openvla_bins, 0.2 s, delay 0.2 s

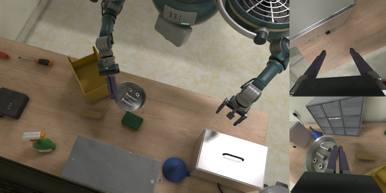R -135 -1 1146, 15 97 21, -95 9 31, 7. L 364 91 1157, -10 45 89, -79 -58 21, 80. Camera 1250, 1 -40 -92

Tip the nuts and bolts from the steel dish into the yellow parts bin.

94 111 131 128 135 139 0 128 128 128 128 128 128 255
